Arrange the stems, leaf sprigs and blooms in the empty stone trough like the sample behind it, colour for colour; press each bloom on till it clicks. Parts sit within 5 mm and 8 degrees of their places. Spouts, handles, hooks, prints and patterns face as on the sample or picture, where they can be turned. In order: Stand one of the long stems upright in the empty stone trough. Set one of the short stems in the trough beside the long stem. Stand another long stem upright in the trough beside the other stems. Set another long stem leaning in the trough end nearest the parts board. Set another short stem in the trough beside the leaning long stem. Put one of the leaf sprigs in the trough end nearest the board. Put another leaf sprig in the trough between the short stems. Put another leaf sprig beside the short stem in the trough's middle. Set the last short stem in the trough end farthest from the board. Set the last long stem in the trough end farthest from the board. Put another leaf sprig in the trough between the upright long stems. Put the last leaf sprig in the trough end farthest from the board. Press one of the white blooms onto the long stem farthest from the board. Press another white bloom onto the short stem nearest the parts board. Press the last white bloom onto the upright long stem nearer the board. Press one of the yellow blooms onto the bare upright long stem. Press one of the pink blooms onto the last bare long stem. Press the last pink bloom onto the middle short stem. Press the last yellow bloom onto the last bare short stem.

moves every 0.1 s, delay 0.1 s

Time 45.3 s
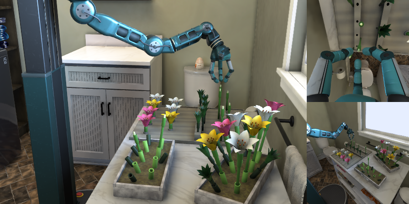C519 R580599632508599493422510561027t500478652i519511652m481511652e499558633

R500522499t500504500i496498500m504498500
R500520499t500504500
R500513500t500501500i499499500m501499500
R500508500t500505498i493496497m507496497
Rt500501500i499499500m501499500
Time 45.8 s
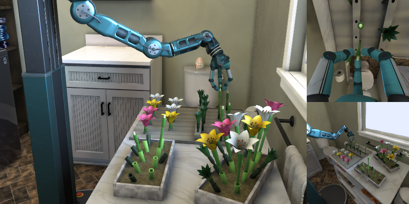C519 R580608632508599493422510561017t500483652i515508652m485508652e498560632

Rt500505498i494496497m506496497
R500500500t500499501i501501501m499501501
Rt500502501i498499501m502499501
Rt500499501i501500501m499500501
Rt500506497i493496496m507496496
Rt500511495i486492492m514492492
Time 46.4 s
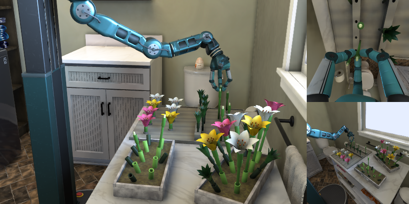C519 R580608632508599493422511561011t500485652i512507652m488507652e498560632

Rt500512495i485492492m515492492
hold
Rt500510495
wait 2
R500495500
R500489500
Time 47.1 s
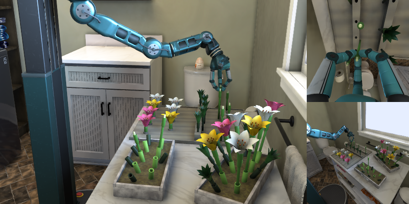C519 R580608632508599493422510561007t500488651i510506651m490506651e498560632

R500478500
R499468499
R494460495500501500500
R488457488500502500500
R482460479500503501500
